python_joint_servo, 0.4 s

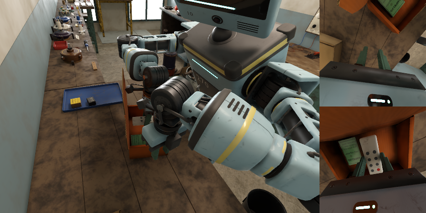R joints 119 11 -88 108 81 -96 111, 428 10 79, 13 -5 -99, -26 -97 1, 41. L joints 131 53 -88 113 101 -93 -19, 471 232 163, 2 -7 -100, -99 -17 -1, 30. Torso joints 354. Base. Camera 622 481 574, -37 -68 -64, -90 42 7
right.servo_j([2.070, 0.200, -1.535, 1.887, 1.415, -1.672, 1.940])
right.gripper.move(0.041)
left.servo_j([2.291, 0.921, -1.533, 1.976, 1.761, -1.624, -0.334])
left.gripper.move(0.030)
torso.move(0.354)
base.move(0.000, 0.000, 0.000)

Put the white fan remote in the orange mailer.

right.servo_j([1.993, 0.200, -1.622, 1.873, 1.307, -1.590, 1.944])
right.gripper.move(0.039)
